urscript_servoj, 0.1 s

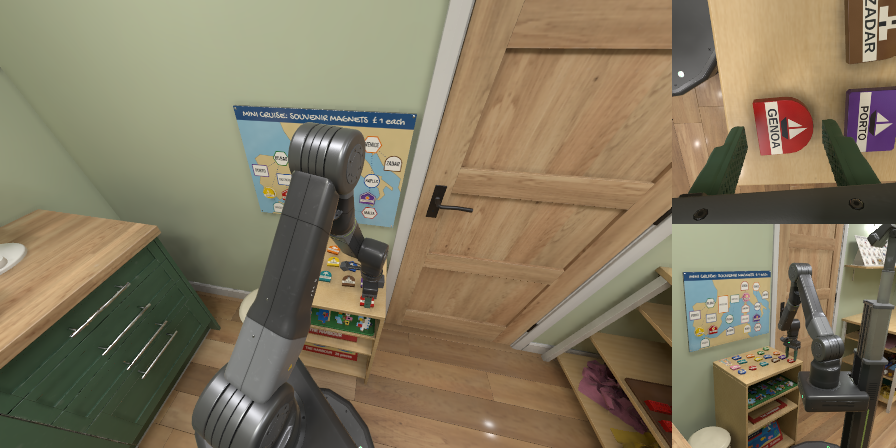R joints 68 49 99 0 31 -110, 167 -431 33, 0 0 -100, 67 -74 0, 58. Torso joints 451. Base. Head -40 40. Camera -105 -57 742, 59 -49 -64, -64 -77 0
servoj([1.1804, 0.8583, 1.7348, 0.0040, 0.5450, -1.9183])
rq_move(119)
set_torso([0.451])
set_base([0.000, 0.000, 0.0000])
set_head([-0.6987, 0.6942])

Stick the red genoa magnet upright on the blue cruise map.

servoj([1.1811, 0.8922, 1.7317, 0.0043, 0.5130, -1.9193])
